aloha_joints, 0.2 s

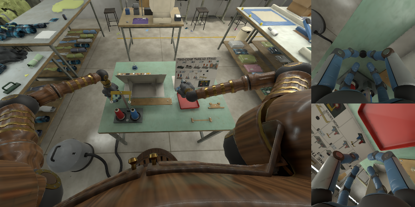R joints 64 87 -135 125 -1 -67 10, 659 -378 138, 76 -19 -62, 8 98 -20, 45, tips 0 -32 179, 32 0 179, 0 32 179, -32 0 179. L joints 43 75 -108 85 76 -72 -145, 719 247 55, -1 0 -100, 98 -21 -1, 39, tips 0 29 179, 30 0 178, 0 -30 179, -30 0 179. Torso joints 412. Base. Head -11 58. Camera 104 -14 862, 51 -10 -85, -20 -98 0
[0.747, 1.309, -1.883, 1.483, 1.324, -1.249, -2.530, 0.20, 0.000, 0.029, 0.179, 0.030, 0.000, 0.178, 0.000, -0.030, 0.179, -0.030, 0.000, 0.179, 1.125, 1.517, -2.348, 2.181, -0.011, -1.176, 0.177, 0.23, 0.000, -0.032, 0.179, 0.032, 0.000, 0.179, 0.000, 0.032, 0.179, -0.032, 0.000, 0.179, 0.412, 0.000, 0.000, 0.000, -0.200, 1.020]

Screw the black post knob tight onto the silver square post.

[0.743, 1.277, -1.896, 1.449, 1.299, -1.223, -2.545, 0.15, 0.000, 0.025, 0.178, 0.025, 0.000, 0.177, 0.000, -0.025, 0.177, -0.025, 0.000, 0.177, 1.126, 1.517, -2.348, 2.182, -0.012, -1.176, 0.177, 0.23, 0.000, -0.032, 0.179, 0.032, 0.000, 0.179, 0.000, 0.033, 0.179, -0.032, 0.000, 0.179, 0.413, 0.000, 0.000, 0.000, -0.201, 1.020]
